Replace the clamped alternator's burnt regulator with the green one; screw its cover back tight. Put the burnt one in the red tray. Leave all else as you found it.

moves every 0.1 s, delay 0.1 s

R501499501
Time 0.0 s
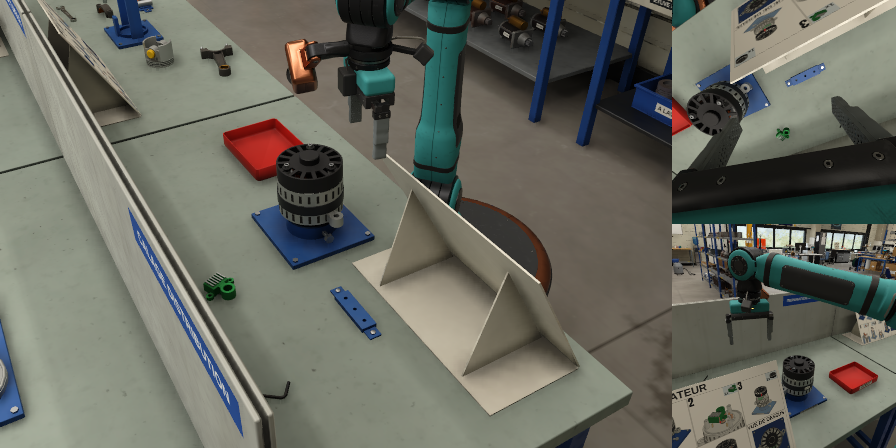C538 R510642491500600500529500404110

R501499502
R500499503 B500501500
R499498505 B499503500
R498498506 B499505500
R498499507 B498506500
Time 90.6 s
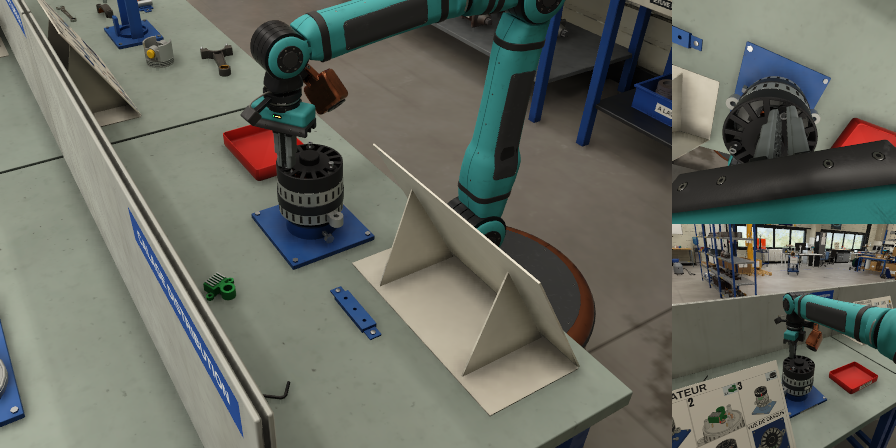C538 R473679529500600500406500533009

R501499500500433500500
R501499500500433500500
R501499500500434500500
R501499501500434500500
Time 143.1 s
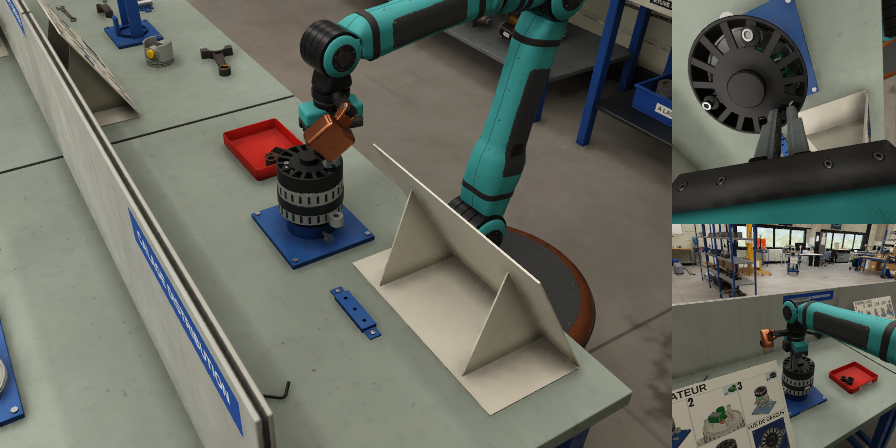C538 R495679529500600500595500530009

R501499501500567500500
R501499501500568500500
R501499501500568500500
R501499501500567500500
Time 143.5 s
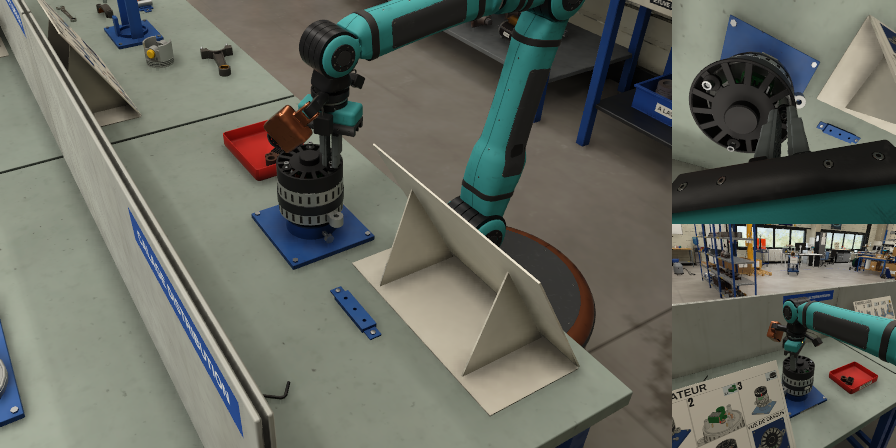C538 R495679529500600500588500453009

R501499501500568500500
R501499501501568500500
R501499501501568500500
R501499501501568500500
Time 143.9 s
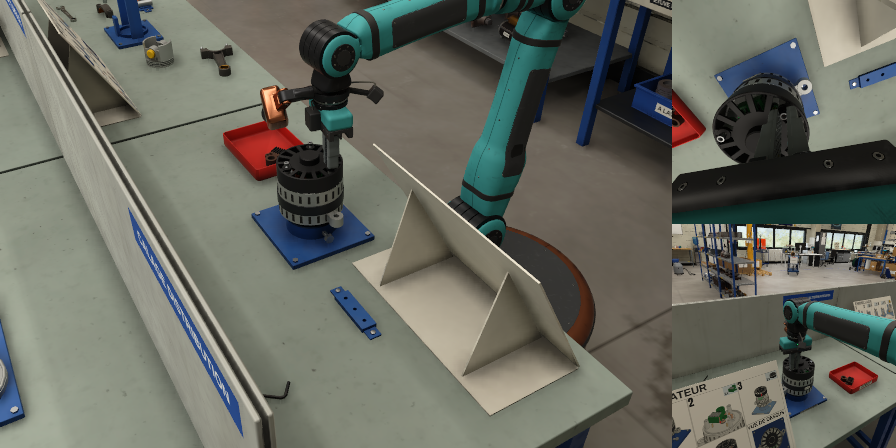C538 R495679529500600499525499403009

R501499501501568500500
R501499501501568500500
R501499501501568500500
R501499501501568500500
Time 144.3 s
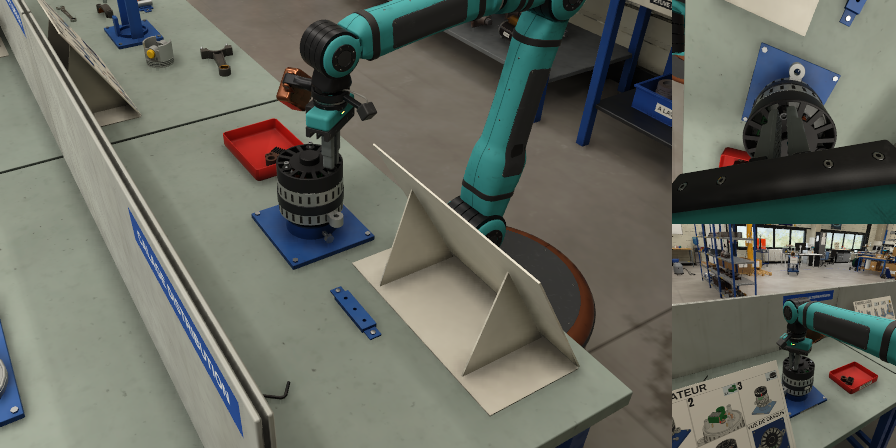C538 R495679529499600500446500416009

R501499500500568499500
R501499500500568499500
R501499500500568499500
R501499500500568500500
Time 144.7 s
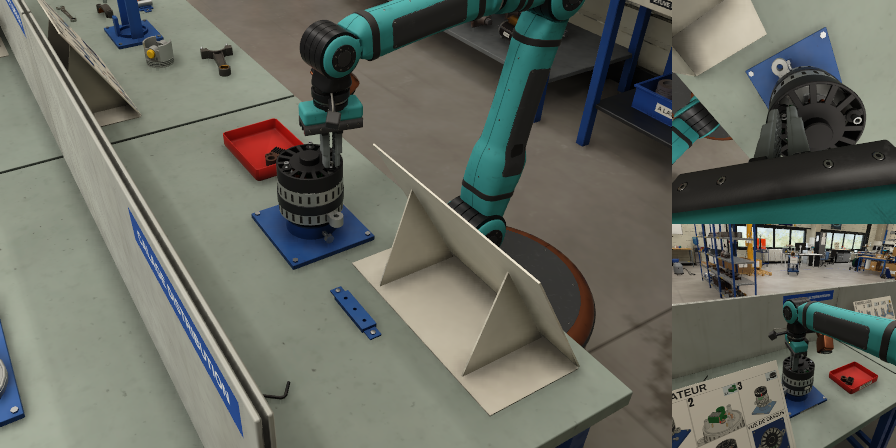C538 R495679529500600500402500482009

R501499500500568500500
R501499500500564500500
R501499500500545499500
hold
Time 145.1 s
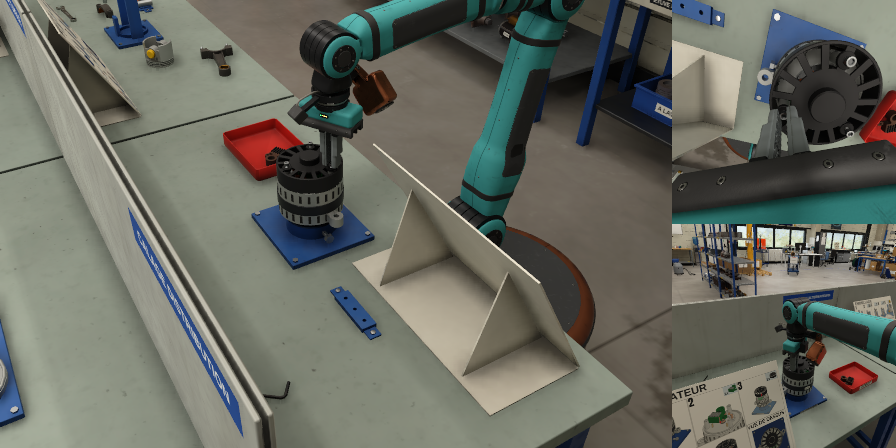C538 R495679529500600501418500558009

hold
hold
hold
R501499500499478501510
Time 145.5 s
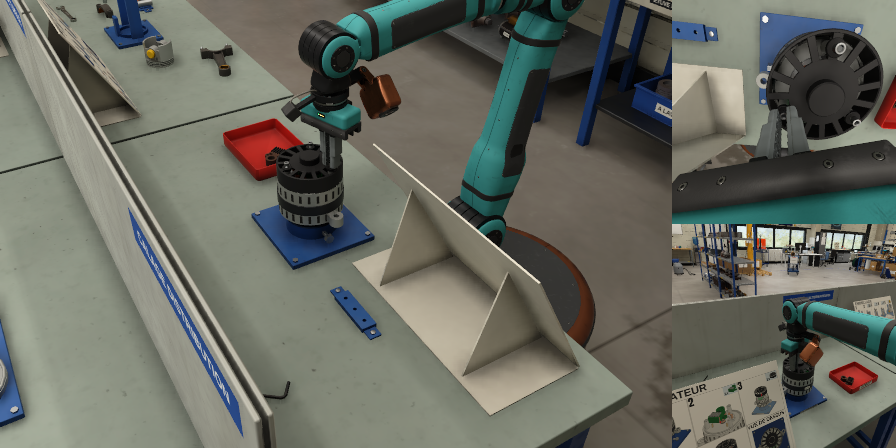C538 R495679529501600501425500566009

R501499500499455500508
R501499501499437500500
R500499501500432500500
R500499501500432501500
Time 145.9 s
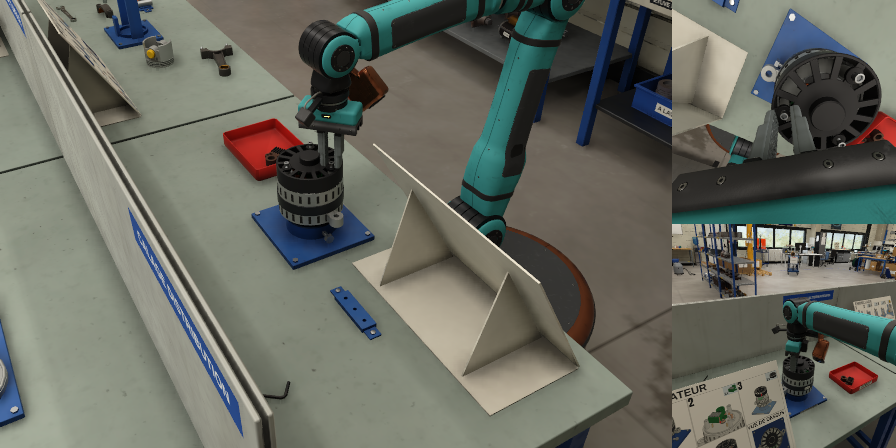C538 R495679529501600500402501521017

R501499500500432501500
R501499500500432501500
R501499500500432500500
R501499500500432500500
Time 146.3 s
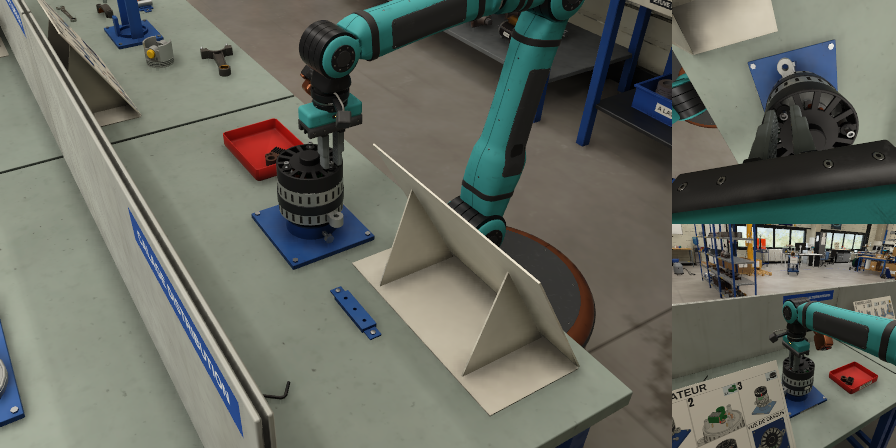C538 R495679529500600500418500442017

R501499501500432500500
R501499501499432501500
R501499501499432501500
R501499500499432500500
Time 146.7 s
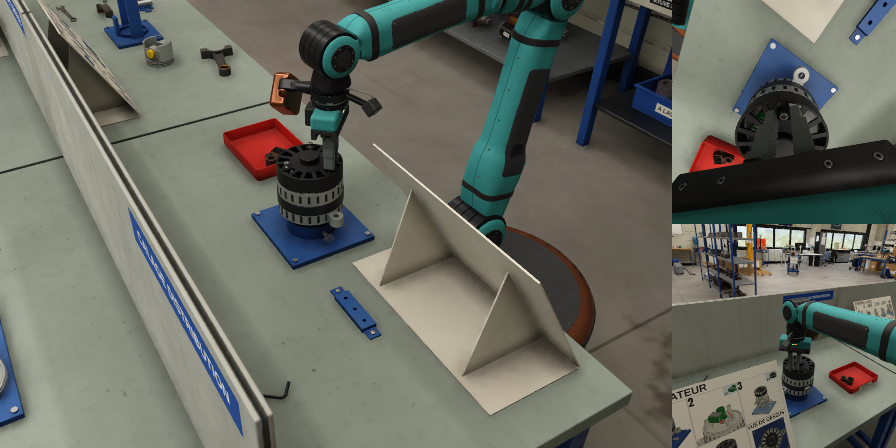C538 R495679529500600500487500401017

R501499500500432500500
R501499500500432500500
R501499501499432500500
R501499501499432500500
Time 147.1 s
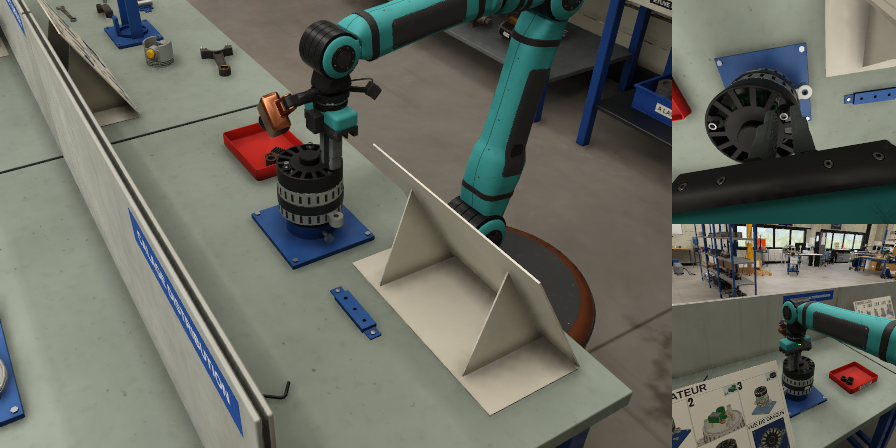C538 R495679529500600500564500423017

R501499501499432500500
R501499500499432500500
R501499500500432500500
R501499500500436500500
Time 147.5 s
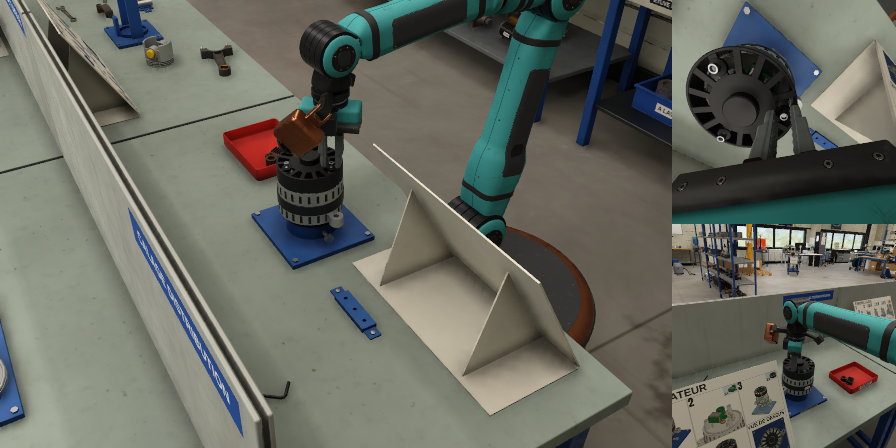C538 R495679529500600500600500495017

R501499500500455500500
R501499501499481500483
R501499501500516500500
R501499501500544500500
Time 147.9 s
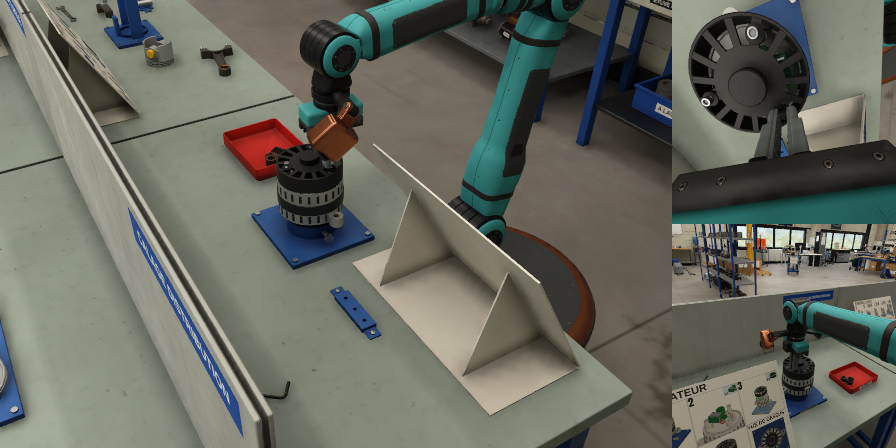C538 R495679529500600499591500541009

R501499501500562500500
R501499501500568500500
R501499501500568500500
R501499501500568500500
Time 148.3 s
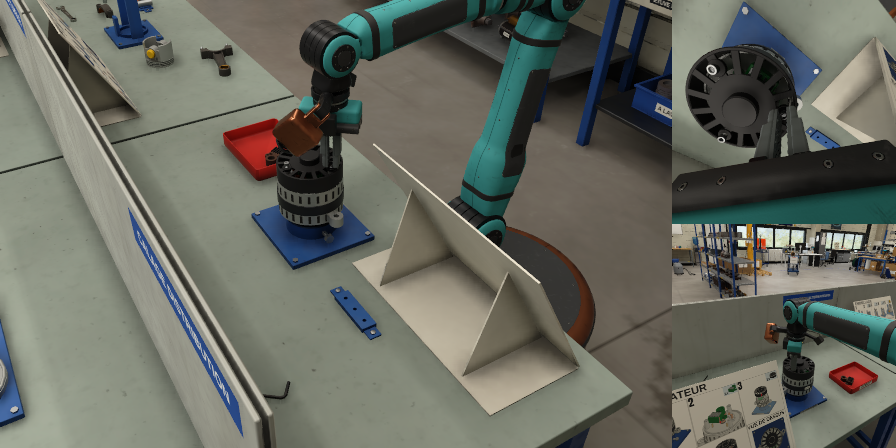C538 R495679529500600499596500472009

R501499501501568500500
R501499501501568500500
R501499501501568500500
R501499501501568500500
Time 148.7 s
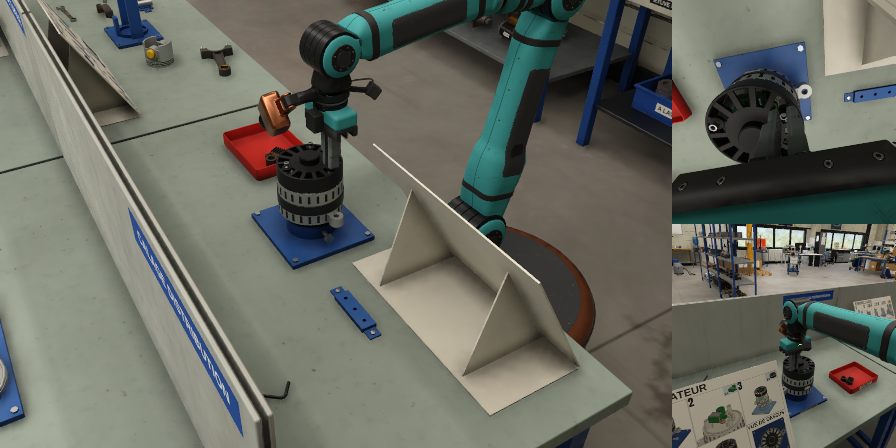C538 R495679529500600500545500411009

R501499501501568500500
R501499501501568500500
R501499501501568500500
R501499501500568500500
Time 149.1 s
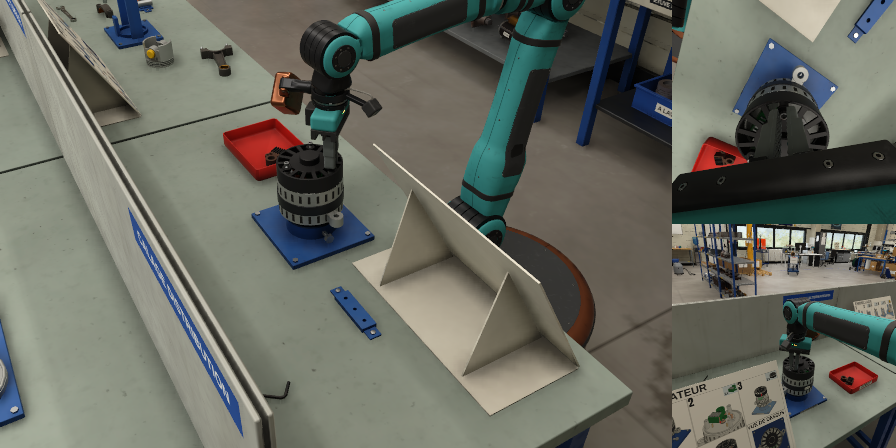C538 R495679529499600500465500406009

R501499501500568500500
R501499500500568500500
R501499500500568499500
R501499500500568499500
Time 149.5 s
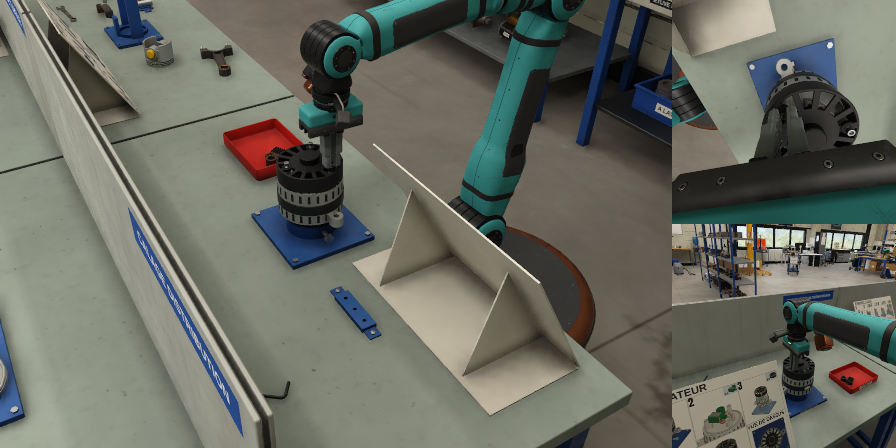C538 R495679529499600500407499462009

R501499500500568499500
R501499500500568499500
R501499500500564500500
R501499500500545500500
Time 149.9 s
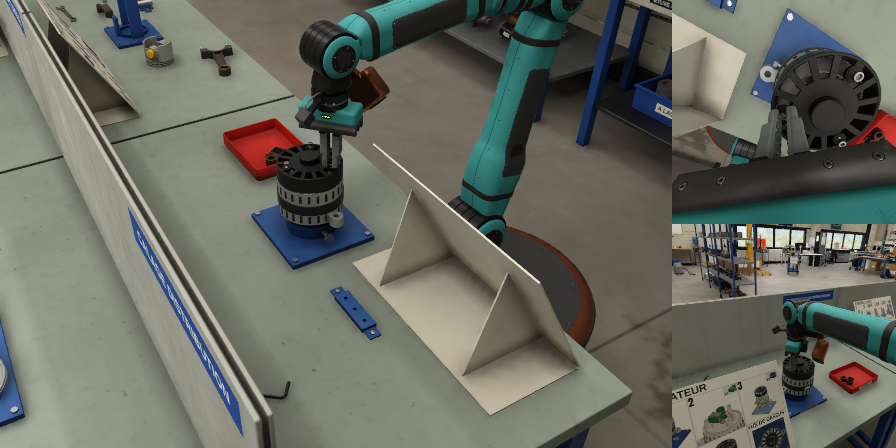C538 R495679529500600500409500542009

R501499500500523500500
hold
hold
hold
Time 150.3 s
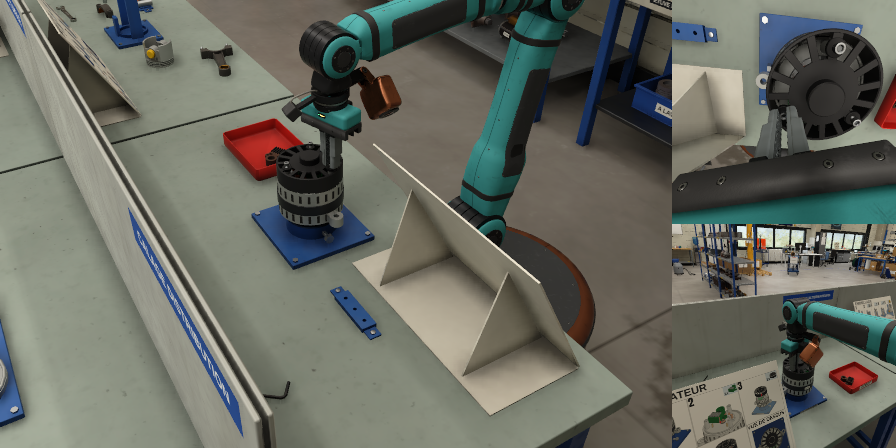C538 R495679529500600501426500567009

R501499500499477500510
R501499500499454500508
R501499500500437500500
R501499501500433500500
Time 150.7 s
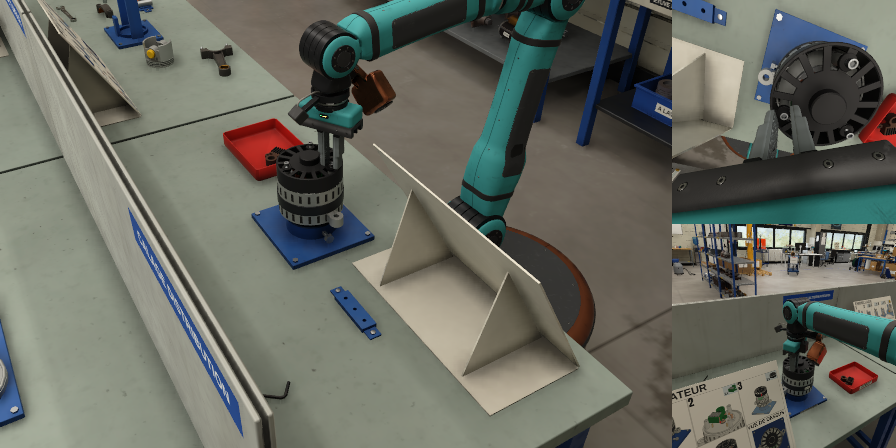C538 R495679529500600500408500540017

R501499501500432500500
R500499501500432500500
R501499500500432500500
R501499500500432501500
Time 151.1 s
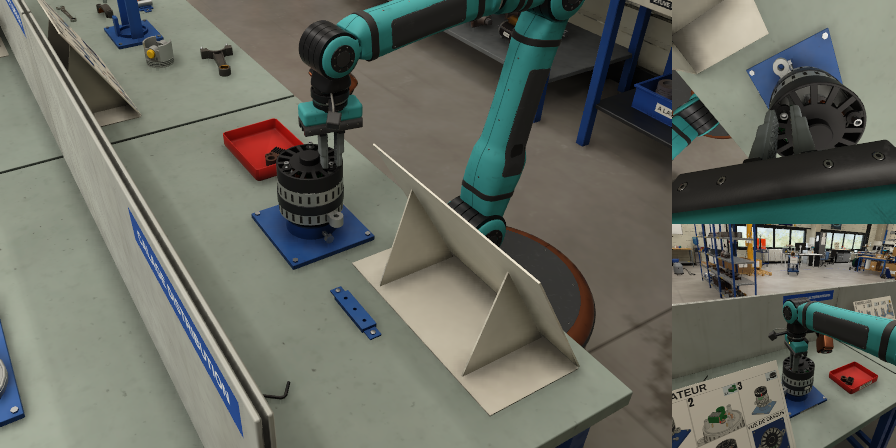C538 R495679529500600500408501460017

R501499500499432501500
R501499501499432501500
R501499501500432500500
R501499501500432500500
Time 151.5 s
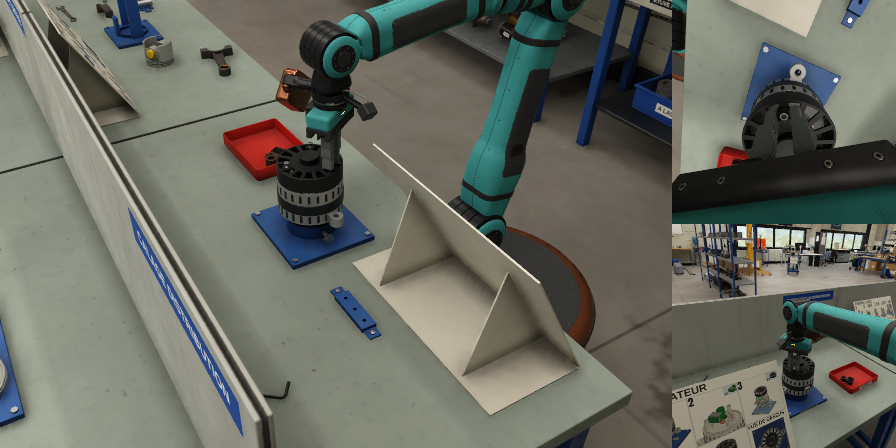C538 R495679529500600500467500406017

R501499500500432500500
R501499500499432500500
R501499500499432500500
R501499501499432500500
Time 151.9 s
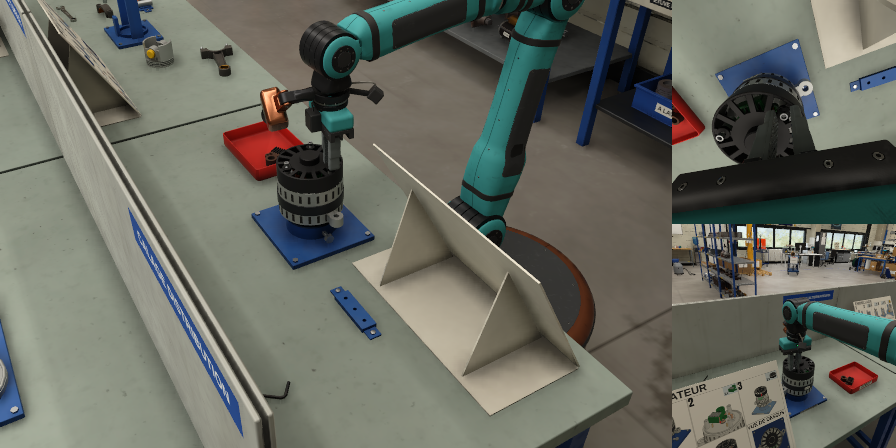C538 R495679529500600500547500412017

R501499501499432500500
R501499501499432500500
R501499500499432500500
R501499500500432500500
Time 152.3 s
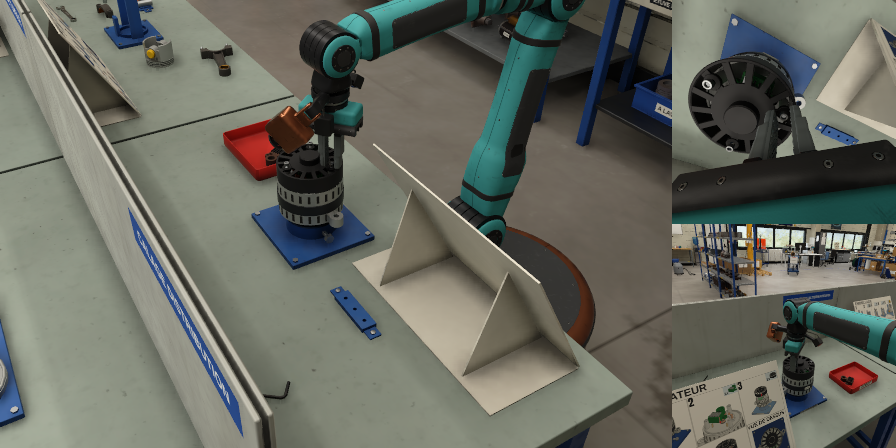C538 R495679529500600500597500474017

R501499500500436500500
R500499500500455500500
R500499501499481500483
R500499501500516500500
